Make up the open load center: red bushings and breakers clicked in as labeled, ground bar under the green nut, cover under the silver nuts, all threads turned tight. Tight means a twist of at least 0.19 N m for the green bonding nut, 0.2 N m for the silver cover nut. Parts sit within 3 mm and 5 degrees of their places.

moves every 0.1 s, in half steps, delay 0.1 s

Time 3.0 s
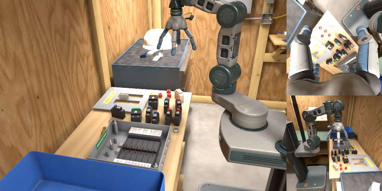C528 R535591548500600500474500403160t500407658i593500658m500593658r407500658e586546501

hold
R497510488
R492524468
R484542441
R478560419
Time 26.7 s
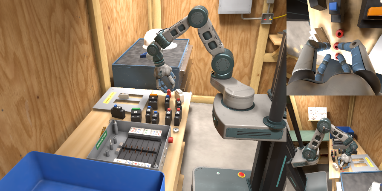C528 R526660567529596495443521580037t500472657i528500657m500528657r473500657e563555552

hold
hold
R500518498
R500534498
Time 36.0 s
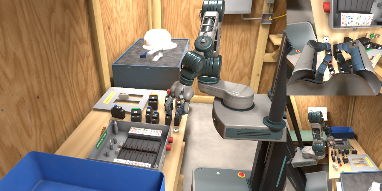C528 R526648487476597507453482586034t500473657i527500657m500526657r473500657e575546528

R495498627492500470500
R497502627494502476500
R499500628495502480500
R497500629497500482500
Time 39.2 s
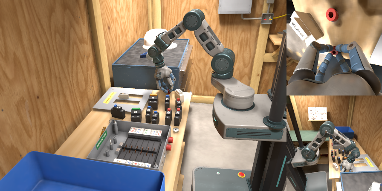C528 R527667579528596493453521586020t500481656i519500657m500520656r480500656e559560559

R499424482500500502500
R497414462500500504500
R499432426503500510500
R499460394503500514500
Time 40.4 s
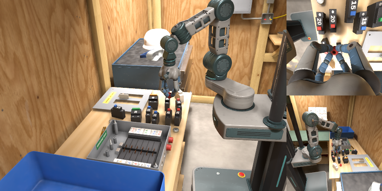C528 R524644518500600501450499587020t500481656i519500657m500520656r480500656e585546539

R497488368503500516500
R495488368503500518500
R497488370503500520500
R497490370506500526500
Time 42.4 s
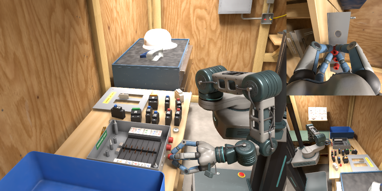C528 R520667427407526525501432573020t500481656i519500657m500520656r480500656e593593429

R490498505
R481496509500502498500
R479496510
R482498505
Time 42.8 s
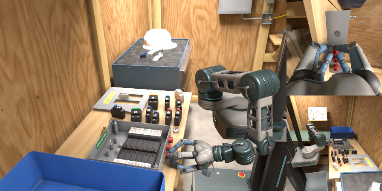C528 R517667428407527526501432573020t500481656i519500657m500520656r480500656e591592429

hold
hold
Rt500506498i488499494m500487494r511499495
hold
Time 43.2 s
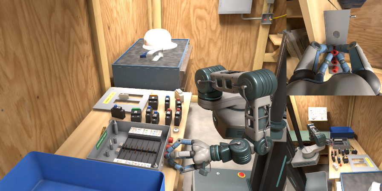C528 R516667428407527526501432573020t500481656i519500657m500520656r480500656e589592430

R498500502t500509496i484499491m500483491r515499493
R496500502t500517491i472499482m500471482r527499484
R492500503t500525485i462499472m500462472r537499474
R488500505t500525485i462499472m500462472r537499474
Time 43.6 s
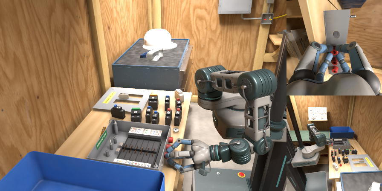C528 R515667428407527526500432573018t500482656i518500656m500519656r481500656e589592430

R484500505i462499472r536499474
R478500508t500524485i462499472m500462472r536499474
R475500510i462499472r536499474
R467500512t500525484m500463473r537500473
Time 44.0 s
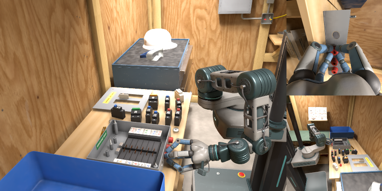C528 R515667428407527525500432573017t500482656i518500656m500519656r481500656e588591430

R461500513
R461500513
R465500512
R484500507
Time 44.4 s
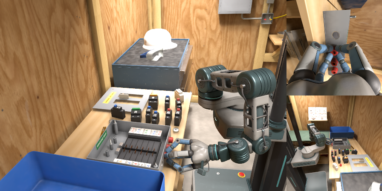C528 R514666428407528525499432573017t500482656i517500656m500519656r481500656e587591430

R502500504
R506500504
R504500504
R502500504
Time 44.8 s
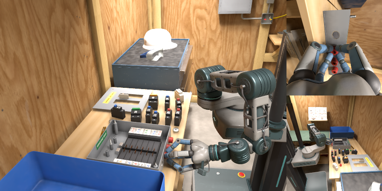C528 R515667428407527526500432573017t500482656i518500656m500519656r482500655e588591430

R502500504
R502500502t500519489i470500480m500470481r528500482
Rt500507497i489500495m500489495r510500495
R502500502t500499500i501500500m500501500r499500500
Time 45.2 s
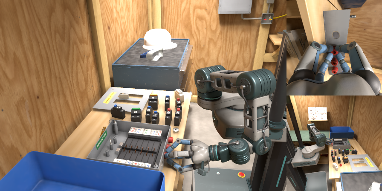C528 R515667428407527526501432573018t500482656i518500656m500519656r482500655e588591430

Rt500497500i503500500m500503500r497500500
R508500501t500496500i503500500m500503500r497500500
R526498496i502500499m500502499
R539490491m500501499r499500500
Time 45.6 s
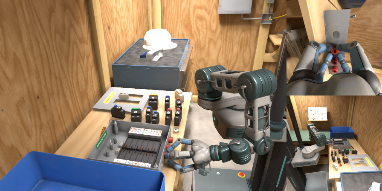C528 R516667428407527526501432573024t500479656i522500657m500522656r479500656e589592430

R532468492502498498500t500499500i502500500m500501500r499500500
R516446505506498494500t500498501i503500501m500502501r498500501
R504442534518496473500t500497501i503500501r497500501
R500450562531492452500t500497501m500502501r497500501
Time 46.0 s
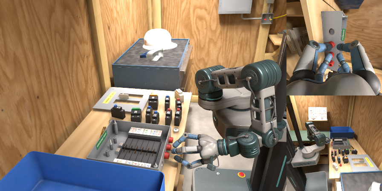C528 R522659428408530525496429570028t500477657i524500657m500524656r477500656e592585433

R496464582538486437500i502500500m500502501r497500501
R496476588541482429500t500498500i502500500m500502501r497500501
R496482588539476427500
R494484591535472425500
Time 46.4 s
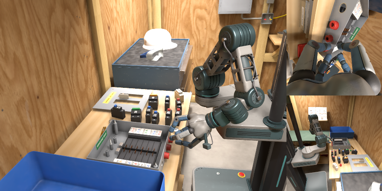C528 R522652446427563528453425546033t500474657i526500657m500526657r474500657e578558458

R495484601531466428500m500501500e440458669
R496484609527462430500e461474663
R496486619522462442500e486484647
R497488623519464455500t500499500m500501500r499500500e507492630
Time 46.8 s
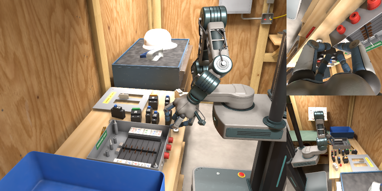C528 R522650468459586529412454514034t500473657i527500657m500527658r473500657e565548493

R497490627515464463500e524496617
R499490628512466467500e537496604
R499492626510466471500e544496591
R499492626510464471500e547498577
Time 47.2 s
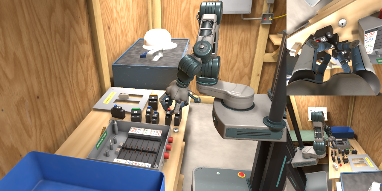C528 R523648495475592530403479485036t500472657i527500657m500527658r472500657e570546519

R497492627508464471500e548500563
R499490626508464471500i501500500
R499490626506464472500
R499494624506464472500
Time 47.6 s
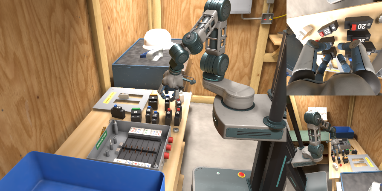C528 R523646523487595529409501458036t500472657i527500657m500527658r472500657e580546534

R499498624504464474500
R498508614502466474500
R498534586503474480500
R498560554503482488500
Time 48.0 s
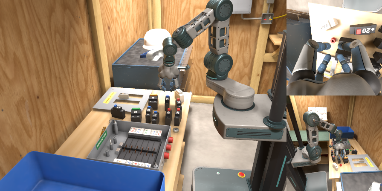C528 R523647548499596528424518437036t500472657i528500657m500527658r472500657e583546538

R500562526
R500550506
R500528498
hold
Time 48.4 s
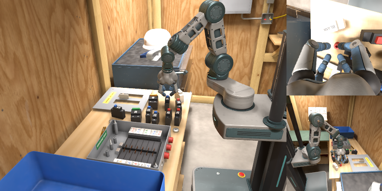C528 R523659553501596529429521433036t500472657i528500657m500527658r472500657e575547537

hold
hold
R500520502
R500538504500498500500
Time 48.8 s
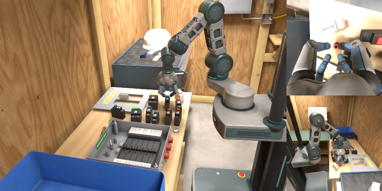C528 R523659553500596530429521433036t500472657i528500657m500527658r472500657e574548537

R500540506
R500534506t500505500i494500500m500494500r506500500
R500522502t500511500i488500500m500488500r512500500
R500508500t500511500
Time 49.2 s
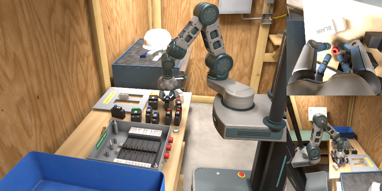C528 R523668554501596530429521433032t500474657i526500657m500525658r475500657e568550536

R500500500t500502500i497500499m500496499r503500499
Rt500503497i493500496m500492495r507500496
Rt500506495i488500493m500487492r512500493
Rt500508496m500487493
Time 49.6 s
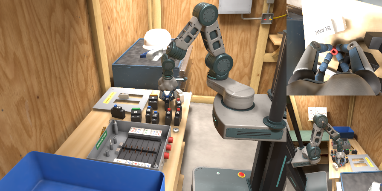C528 R523668554500596530429521433021t500479657i520500657m500520657r480500657e567550536

R500496500t500507497
R500474500
R500448500
R500422500
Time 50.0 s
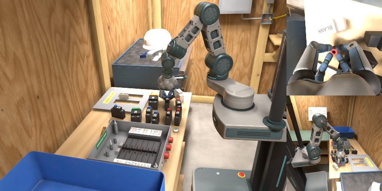C528 R523664554500596530429521433020t500480656i520500657m500519657r481500657e569549537

R500408496500502500500
R498422478500506504500
R499448454501512508500
R496472420499520516500
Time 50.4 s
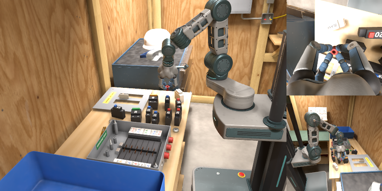C528 R523647551499596529426519435020t500480656i520500657m500519657r481500657e582546538

R497490394500528522500
R498496380498532524500
R495498372496534524500
R495498372494534524500
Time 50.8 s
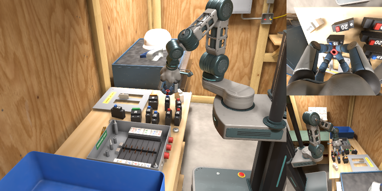C528 R522645528489595530413505452020t500480656i520500657m500519657r481500657e583546537

R497498372494534524500
R497498372492534525500e462504441
R495496372492534527500
R499496374490534527500
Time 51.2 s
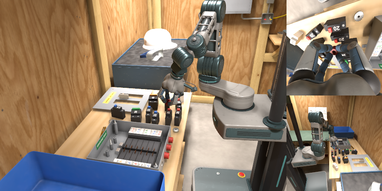C528 R521644500479593530404486476020t500480656i520500657m500519657r481500657e574546527

R495498372490532527500
R495498372488532527500
R497498374486532527500
R497500374484532533500
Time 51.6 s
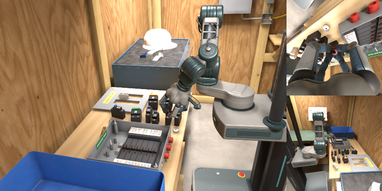C528 R519643473468590530406466501020t500480656i520500657m500519657r481500657e567549508

R497502378483534543500
R500506388478534558500
R501510396473534568500
R501512402469532574500i488499494r511499494
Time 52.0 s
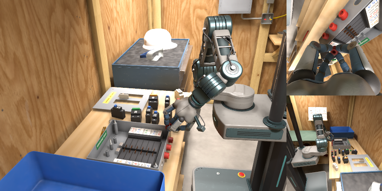C528 R518644447445578529428438530020t500480656i520500657m500519657r481500657e567555483

R499514402465528577500e555574362
R499514402461522575500e558580352
R497516404459518573500e558584352
R499528422464512561500e553580362
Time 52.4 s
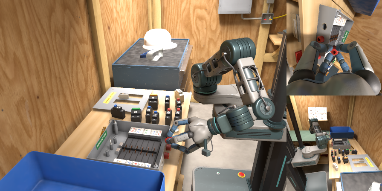C528 R517646426416547527477424560020t500480656i520500657m500519657r481500656e578570453

R498544440473506546500
R498566470486502527500
R498586494495500510500
R496576502
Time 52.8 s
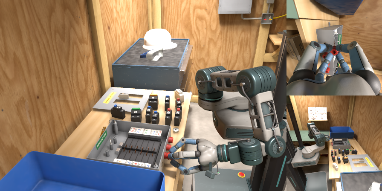C528 R517657415407526526501432573020t500480656i520500657m500519657r481500656e587589429

R498554502
R500528502
hold
Ri488499494r511499495
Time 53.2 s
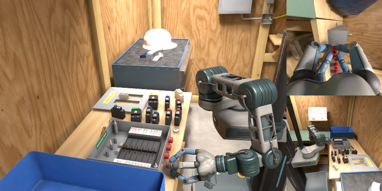C528 R517667415407525525501432573020t500480656i520500657m500519657r481500656e588599426

hold
R498500500i488499494r511499495
R488500503500500498500i488499494r511499495
R478498506i488499494r511499495
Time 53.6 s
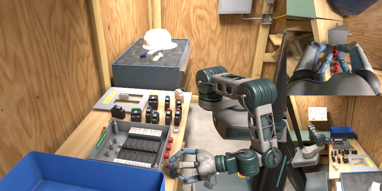C528 R517667415407526525501432573020t500480656i520500657m500519657r480500656e588598426

R478498508i488499494r511499495
R482498505i488499494r511499495
Ri488499494r511499495
Ri488498494r511498495
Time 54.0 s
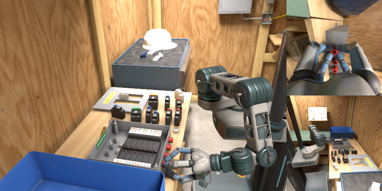C528 R512667416407527525500432573020t500480656i520500657m500519657r480500656e585597427

R500500500i488498494r511498495
Ri488498494r511498495
Rt500509496i484498491m500484492r515498492
R496500500t500517491i472499482m500472482r528499483
R492500503t500525485i462499472m500462472r537499473
R488500503i462499472r538499473
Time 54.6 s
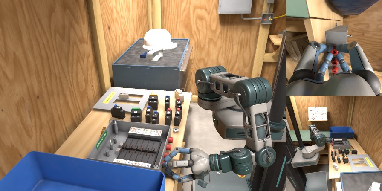C528 R512667416407526525501432573019t500481656i519500656m500519657r481500656e584597427

R486500503i462499472m500462472r537499473
R480500505i463499472r537499473
R474502508i463499472r537499473
R468502508t500524485i463500473r538500472
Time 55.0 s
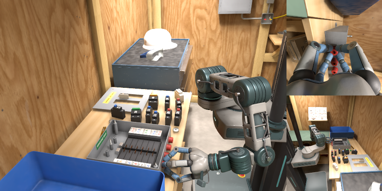C528 R511666416407527525500432573018t500481655i518500656m500518656r481500656e584597427

R463502511
R463502511
R467502508
R486502503502502500500
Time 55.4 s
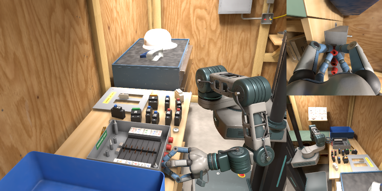C528 R511666417407527524500432573018t500481655i518500656m500518656r481500656e583597427

R504502498e516488469
R508502497e514488473
Re507492487
R504502500
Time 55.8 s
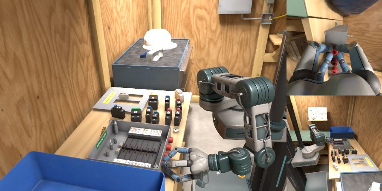C528 R511667417407526526501431573018t500481655i519500656m500518656r482500656e584595424

R504502500500500500500
R504502498
Rt500518490i470500481m500470480r529500481
Rt500506497i489500495m500489495r511500495
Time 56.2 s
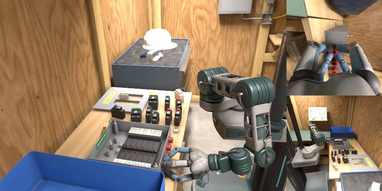C528 R511667417407526526501431573018t500481655i519500656m500518656r482500656e585595423

R504500498t500499500i501500500m500501500r499500500
Rt500497500i503500500m500503500r497500500
R510500497
R526498494
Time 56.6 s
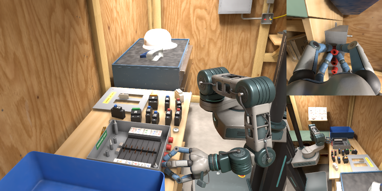C528 R512667416407526525501431573024t500479655i521500657m500522657r479500657e585595423

R539490491t500501500
R533468492500500496500t500500501i502500500m500502500r498500500e524462496
R518448495497500490500t500498502i503500501m500504501r497500501e506426506
R504448498492502468500t500496502i504500501r496500501e469388542
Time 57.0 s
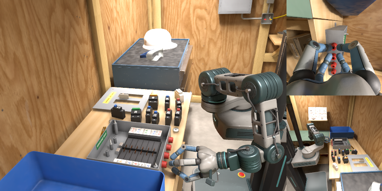C528 R518662414407528525498432573025t500478656i523500656m500523657r478500656e590592423

R498456502486502447500t500496501
R492466507481502431500m500502500
R492474505481502425500
R494480500481500423500
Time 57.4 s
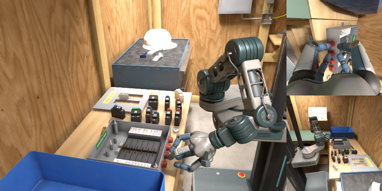C528 R519654415427565520474446580032t500474657i526500657m500526657r475500657e578566440

R496482498479500425500
R494484500482500439500
R494490500489500457500r499500500
R496496498494500476500
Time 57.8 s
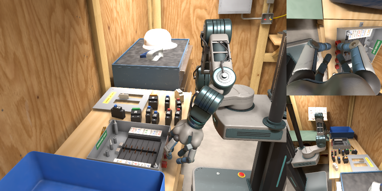C528 R519652415466593510455475585033t500474657i526500657m500526657r474500657e561554463

hold
R500500500
hold
Rt500499500i501500501r499500501
Rt500490504i514500504m500510504r485500505
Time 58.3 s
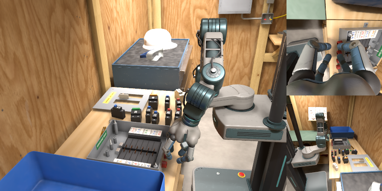C528 R519652414472596508453479586033t500474657i526500657m500526657r473500657e558554466

Rt500468507i544500506m500531507r452500505
Rt500450504i574500495m500553504r423500493
Rt500448497i581500480m500557497r420500479
Rt500461493i560500476m500542493r443500476
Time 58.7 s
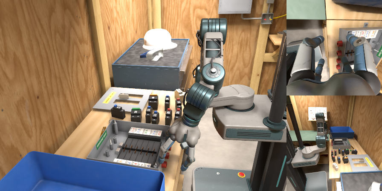C528 R519652414472596508453479586107t500436664i576500662m500562664r420500662e558554466

hold
Ri515500489m500509497r487500490
hold
R500498504500502500500t500502500m500499500
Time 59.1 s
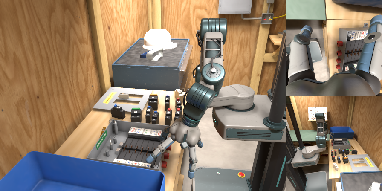C528 R519652414472596508453479586160t500407657i622500640m500593658r378500640e558554466

R503490520498506498500t500507502i499500501m500490503r501500501
R505482540496510496500t500505500i500500499m500496500r500500499
R506482558494514494500t500504500m500496500
R509490566493518492500t500508499i501500499m500494498r499500499
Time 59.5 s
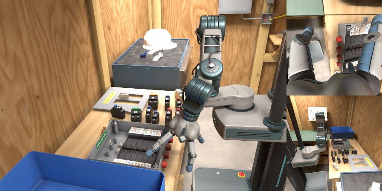C528 R519649420474596507458482589156t500412658i623500639m500587659r377500639e559552471

R509496570493520492500t500505502i500500501m500493502r500500501
R509500570493518492500t500514503i498500502m500479504r502500502
R511500569493518492500t500503499i500500501m500497499r499500500
R511500569495520492500t500506498i501500499m500495498r499500499
